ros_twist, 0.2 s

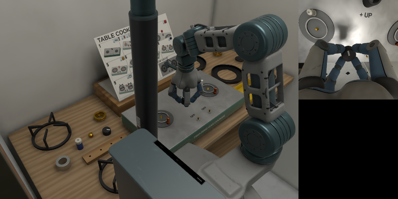R 287 339 161, 10 0 -99, 75 -66 8, 29, tips 0 -24 155, 25 0 157, 0 24 157, -23 0 156. Base. Camera -338 -187 832, 49 60 -64, 76 -65 -2

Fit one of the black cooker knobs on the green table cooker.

twist: {linear: {x: 0.214, y: -0.138, z: -0.002}, angular: {x: 0.02, y: -0.03, z: -0.60}}
gripper: {position: 0.014}
thumb: {thumb_x: 0.000, thumb_y: 0.000, thumb_z: 0.000}
index: {index_x: 0.000, index_y: 0.000, index_z: 0.000}
middle: {middle_x: 0.000, middle_y: 0.000, middle_z: 0.000}
ring: {ring_x: 0.000, ring_y: 0.000, ring_z: 0.000}
cmd_vel: {linear: {x: 0.000, y: 0.000}, angular: {z: 0.00}}
